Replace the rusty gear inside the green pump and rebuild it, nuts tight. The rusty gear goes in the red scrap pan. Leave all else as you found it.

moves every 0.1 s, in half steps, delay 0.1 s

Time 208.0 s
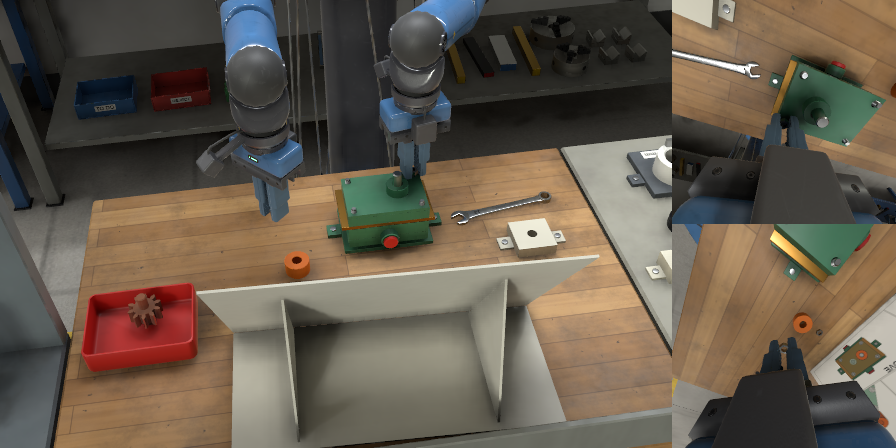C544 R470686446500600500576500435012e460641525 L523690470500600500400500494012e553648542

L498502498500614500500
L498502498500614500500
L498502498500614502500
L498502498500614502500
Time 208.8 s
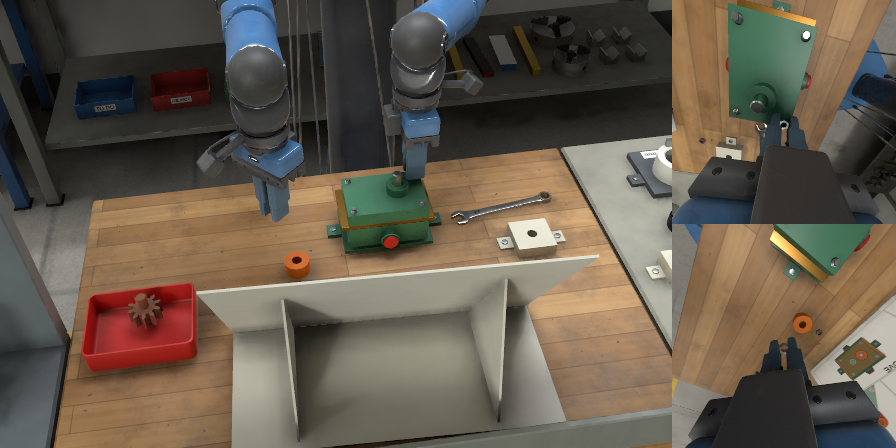C544 R470686446500600500576500435012e460641525 L523691470500600500499500600012e553648542

L496502500500614502500
L496502500500614502500
L496502500500614500500
L496502500500614500500
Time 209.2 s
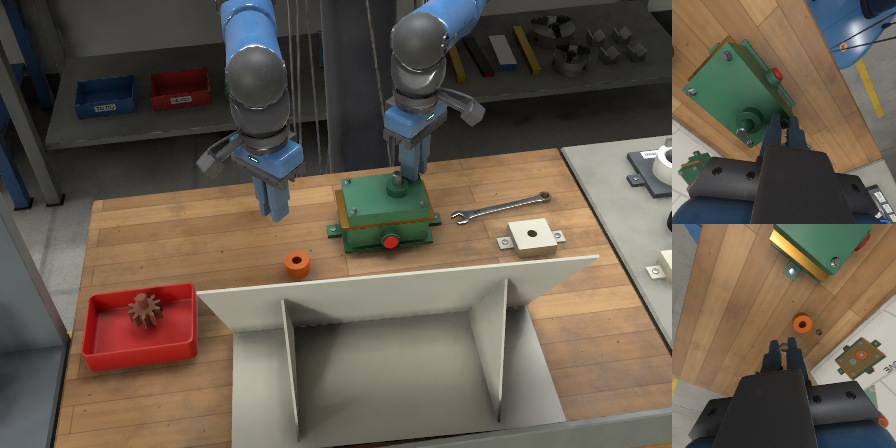C544 R470687446500600500576500435012e460641525 L523691470500600500581500558012e553648542

L496502502500614500500
L496502502500606500510
L498502502502566500508
L498502502502524502500
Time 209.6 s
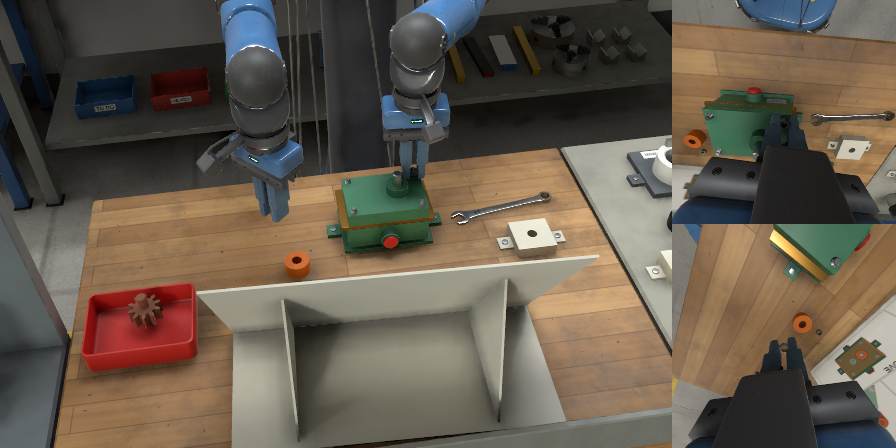C544 R470687446500600500576500435012e460641525 L523691470500600500599500484012e553648542

hold
hold
hold
L500498500500492500500
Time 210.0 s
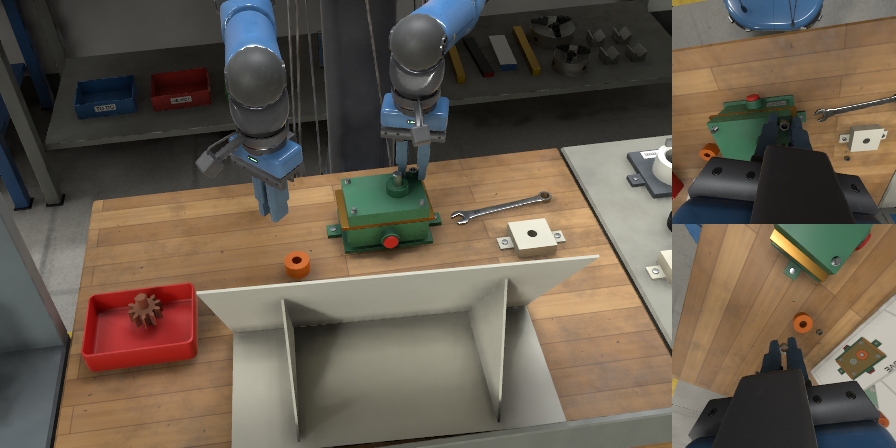C544 R470687446500600500576500435012e460641525 L523691470500600501598500479020e553648542

L500498500500452500500
L500498500500410500500
L500500500500390500500
L500500500500386500500
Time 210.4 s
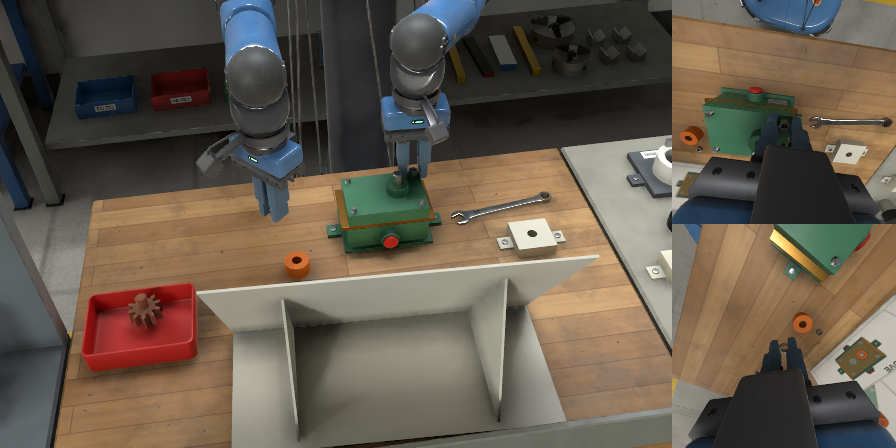C544 R470687446500600500576500435012e460641525 L523691470500600501599500514020e553648542

L500498500500386498500
L500498500500386498500
L498498500500386500500
L500500500500386500500
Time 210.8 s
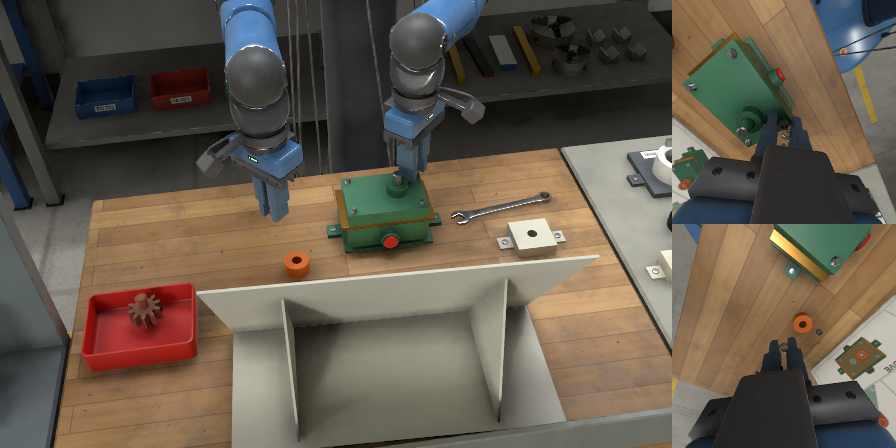C544 R470687446500600500576500435012e460641525 L523691470500600500553500585020e553648542

L500500500500386500500
L500500500500386500500
L500498502500386500500
L500498502500384500500
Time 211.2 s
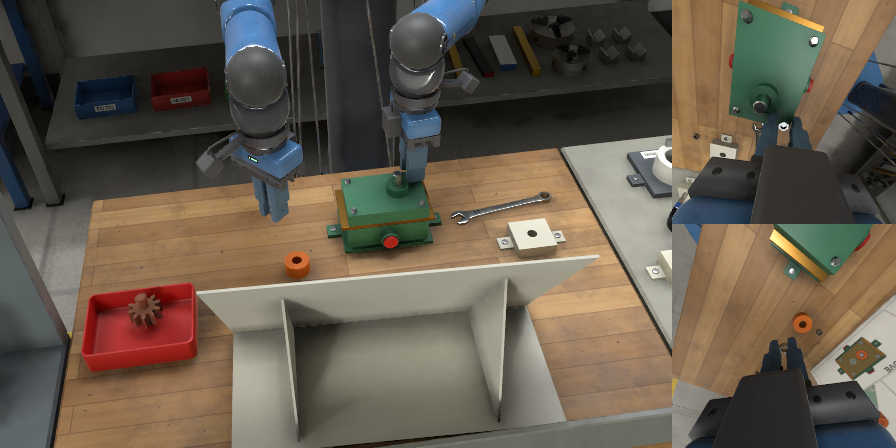C544 R470687446500600500576500435012e460641525 L523691470500600500469500595020e553648542

L500498500500384500500
L500500500500386500500
L500500500500388500500
L500500500500386500500
